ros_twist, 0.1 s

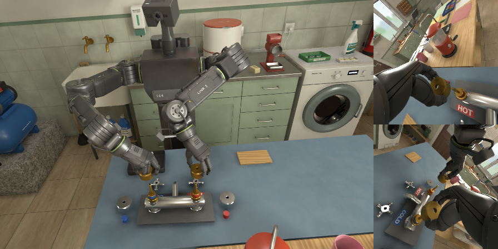R 609 -80 192, 0 0 -100, 10 99 0, 38, tips 13 13 104, 20 64 105, 5 63 105, -8 35 47, -18 35 42. L 611 87 190, -1 0 -100, -68 -73 1, 38, tips 13 -12 105, 20 -63 105, 5 -63 105, -9 -35 47, -18 -35 43. Base. Camera 1136 67 735, -82 -1 -57, 3 100 -6

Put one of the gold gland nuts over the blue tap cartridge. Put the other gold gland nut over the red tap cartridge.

right_twist: {linear: {x: 0.010, y: 0.009, z: -0.015}, angular: {x: 0.01, y: 0.03, z: 0.15}}
right_gripper: {position: 0.023}
right_thumb: {thumb_x: 0.000, thumb_y: 0.000, thumb_z: 0.000}
right_index: {index_x: 0.000, index_y: 0.000, index_z: 0.000}
right_middle: {middle_x: 0.000, middle_y: 0.000, middle_z: 0.000}
right_ring: {ring_x: 0.000, ring_y: 0.000, ring_z: 0.000}
right_little: {little_x: 0.000, little_y: 0.000, little_z: 0.000}
left_twist: {linear: {x: 0.011, y: -0.015, z: -0.006}, angular: {x: -0.02, y: -0.02, z: 0.34}}
left_gripper: {position: 0.023}
left_thumb: {thumb_x: 0.000, thumb_y: 0.000, thumb_z: 0.000}
left_index: {index_x: 0.000, index_y: 0.000, index_z: 0.000}
left_middle: {middle_x: 0.000, middle_y: 0.000, middle_z: 0.000}
left_ring: {ring_x: 0.000, ring_y: 0.000, ring_z: 0.000}
left_little: {little_x: 0.000, little_y: 0.000, little_z: 0.000}
cmd_vel: {linear: {x: 0.000, y: 0.000}, angular: {z: 0.00}}
